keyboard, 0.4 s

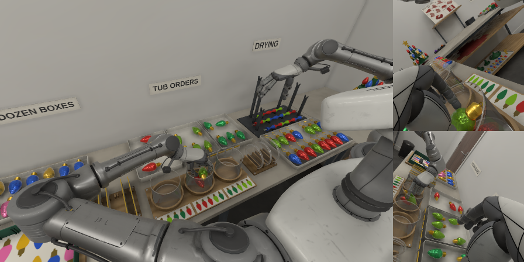R 348 371 725, -17 99 -1, -98 -17 -8, 104, tips 9 -10 133, 25 112 135, 7 113 135, -11 113 131. L 36 611 492, 27 96 5, -95 28 -17, 25, tips 14 -23 134, 16 -79 135, 7 -48 68, -11 -46 60. Base. Camera 685, 1 62 78, 100 -2 0

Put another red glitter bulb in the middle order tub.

L> a3 r22 k1 j3 z2 index 0 1 0 middle 0 2 8 ring 0 1 6
